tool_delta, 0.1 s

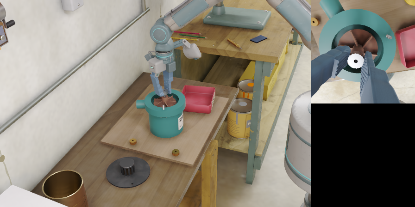R -10 828 1338, 1 100 0, 78 -1 63, 24. Base. Camera 1017, -4 55 83, 100 6 0

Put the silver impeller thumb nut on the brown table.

R500500494500500500476 B500500500
